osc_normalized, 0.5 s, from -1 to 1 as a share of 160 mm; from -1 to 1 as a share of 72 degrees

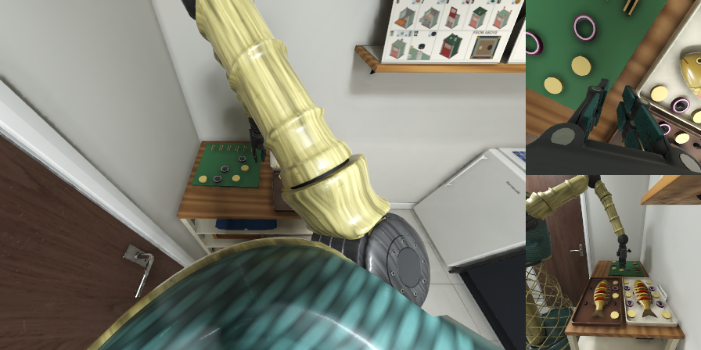R 643 -477 110, 1 0 -100, -48 -88 0, 25. Base. Head -40 51. Camera 109 -50 789, 49 -41 -77, -65 -76 0

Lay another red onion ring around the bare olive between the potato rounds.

[0.656, 0.174, -0.098, 0.004, 0.002, -0.147, 0.55, 0.000, 0.000, 0.000, 0.000, 0.000]
